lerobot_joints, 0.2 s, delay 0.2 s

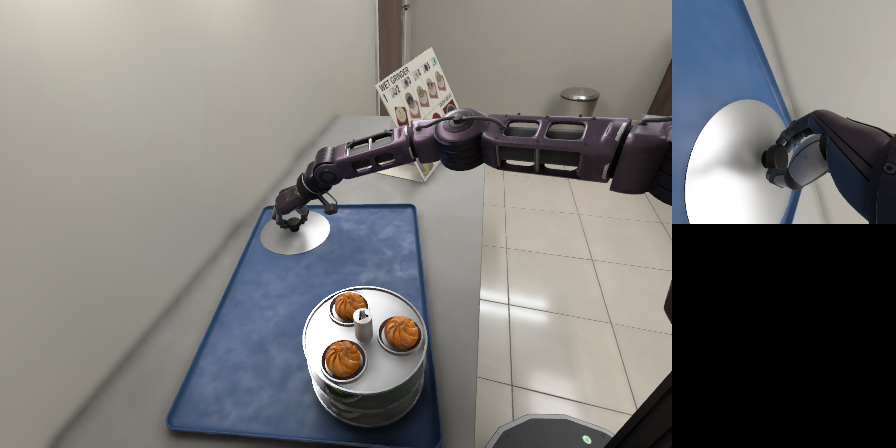R joints 85 40 -111 36 97 -30 -16, 680 -429 36, 10 -35 -93, 98 18 3, 29, tips 12 17 104, 20 59 105, 5 58 105, -8 33 53, -17 33 48. Torso joints 610. Base. Camera 486 258 555, 10 -79 -61, -99 -6 -9
{"j1.pos": 85.3, "j2.pos": 40.3, "j3.pos": -110.7, "j4.pos": 36.1, "j5.pos": 96.6, "j6.pos": -30.4, "j7.pos": -16.3, "grip.pos": 35, "thumb_x.pos": 11.9, "thumb_y.pos": 17.4, "thumb_z.pos": 104.4, "index_x.pos": 19.7, "index_y.pos": 58.7, "index_z.pos": 105.4, "middle_x.pos": 5.2, "middle_y.pos": 58.4, "middle_z.pos": 105.4, "ring_x.pos": -8.3, "ring_y.pos": 33.4, "ring_z.pos": 52.9, "little_x.pos": -17.5, "little_y.pos": 32.6, "little_z.pos": 48.3, "t1.pos": 610.3, "forward.pos": 0.0, "left.pos": 0.0, "turn_left.pos": 0.0}

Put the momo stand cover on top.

{"j1.pos": 87.7, "j2.pos": 41.6, "j3.pos": -112.2, "j4.pos": 39.0, "j5.pos": 96.0, "j6.pos": -31.2, "j7.pos": -15.0, "grip.pos": 17, "thumb_x.pos": 14.8, "thumb_y.pos": 30.2, "thumb_z.pos": 101.5, "index_x.pos": 18.8, "index_y.pos": 52.3, "index_z.pos": 104.4, "middle_x.pos": 5.2, "middle_y.pos": 51.5, "middle_z.pos": 103.4, "ring_x.pos": -8.2, "ring_y.pos": 33.3, "ring_z.pos": 49.8, "little_x.pos": -17.3, "little_y.pos": 32.8, "little_z.pos": 45.5, "t1.pos": 610.2, "forward.pos": 0.0, "left.pos": -0.2, "turn_left.pos": 0.0}
